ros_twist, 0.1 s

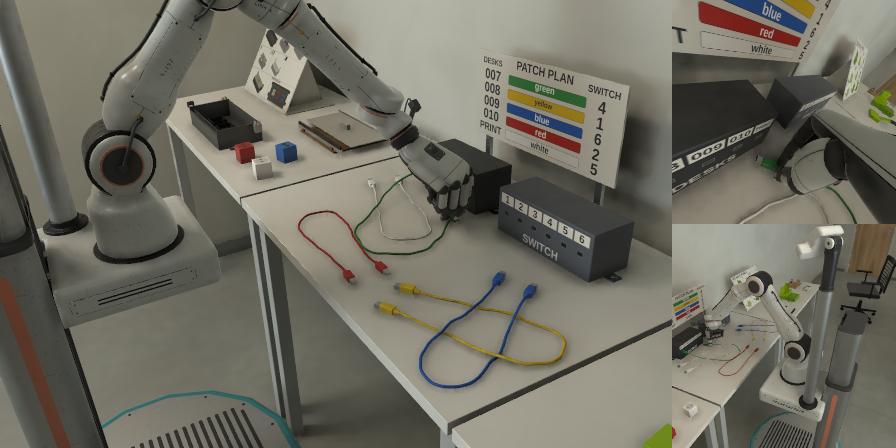R 704 -115 21, 14 8 -99, 47 -88 0, 0, tips 20 58 176, 23 79 177, 9 63 94, -14 59 84, -30 58 76. Base. Camera -31 -1128 663, 36 81 -47, 89 -44 -7

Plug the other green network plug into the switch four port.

twist: {linear: {x: -0.018, y: -0.060, z: -0.001}, angular: {x: -0.03, y: 0.03, z: 0.05}}
gripper: {position: 0.000}
thumb: {thumb_x: 0.000, thumb_y: 0.000, thumb_z: 0.000}
index: {index_x: 0.000, index_y: 0.000, index_z: 0.000}
middle: {middle_x: 0.000, middle_y: 0.000, middle_z: 0.000}
ring: {ring_x: 0.000, ring_y: 0.000, ring_z: 0.000}
little: {little_x: 0.000, little_y: 0.000, little_z: 0.000}
cmd_vel: {linear: {x: 0.000, y: 0.000}, angular: {z: 0.00}}
